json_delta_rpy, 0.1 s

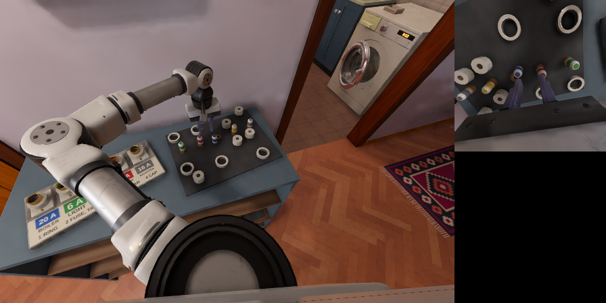R 739 47 904, -1 0 -100, -30 95 1, 33. Base. Camera 244 -5 1419, 60 -4 -80, -6 -100 0

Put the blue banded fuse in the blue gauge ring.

{"arm": {"position": {"x": 0.9, "y": -6.4, "z": -3.4}}}
